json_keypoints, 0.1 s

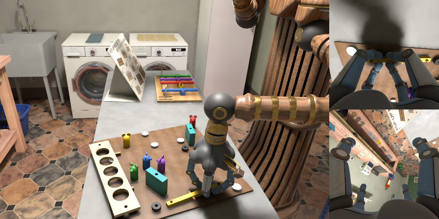R 774 -204 614, 57 3 -82, -1 100 3, 195, tips 0 -110 179, 109 0 179, 0 109 179, -109 0 179. L 603 538 29, 0 0 -100, 55 83 0, 22, tips 0 22 177, 21 1 176, -1 -20 177, -20 -1 177. Base. Camera 897 1077 611, -23 -85 -46, -97 25 3
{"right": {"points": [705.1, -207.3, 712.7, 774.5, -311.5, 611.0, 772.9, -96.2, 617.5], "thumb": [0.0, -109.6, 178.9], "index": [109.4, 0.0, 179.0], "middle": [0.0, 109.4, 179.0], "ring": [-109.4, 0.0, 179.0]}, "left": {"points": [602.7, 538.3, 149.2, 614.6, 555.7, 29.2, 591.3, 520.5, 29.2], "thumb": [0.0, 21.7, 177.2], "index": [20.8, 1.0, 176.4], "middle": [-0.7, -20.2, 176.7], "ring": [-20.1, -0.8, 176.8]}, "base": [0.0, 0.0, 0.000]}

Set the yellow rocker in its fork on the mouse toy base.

{"right": {"points": [705.1, -207.7, 712.7, 774.6, -311.7, 610.9, 772.9, -96.5, 617.6]}, "left": {"points": [602.3, 534.4, 180.8, 609.8, 545.7, 60.8, 595.0, 522.5, 60.8], "thumb": [0.0, 15.4, 173.5], "index": [11.0, -0.9, 171.5], "middle": [1.4, -11.2, 172.5], "ring": [-10.9, 2.0, 172.4]}, "base": [0.0, -0.2, 0.000]}
